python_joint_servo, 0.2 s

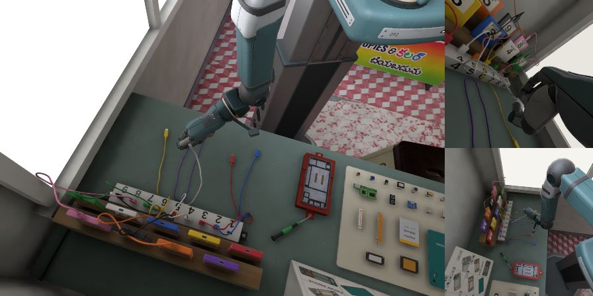R joints 75 76 114 -72 -9, 202 -485 897, 2 -44 -90, 36 -84 42, 1, tips 18 34 106, 18 57 109, 7 45 63. Torso joints 863. Base. Camera 558 -503 1599, -43 15 -89, 18 98 7
arm.servo_j([1.304, 1.321, 1.989, -1.254, -0.157])
arm.gripper.move(0.001)
arm.move_thumb(0.018, 0.034, 0.106)
arm.move_index(0.018, 0.057, 0.109)
arm.move_middle(0.007, 0.045, 0.063)
torso.move(0.863)
base.move(0.000, 0.000, 0.000)

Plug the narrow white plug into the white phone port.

arm.servo_j([1.315, 1.301, 1.980, -1.257, -0.007])
arm.gripper.move(0.000)
arm.move_thumb(0.019, 0.046, 0.100)
arm.move_index(0.021, 0.045, 0.102)
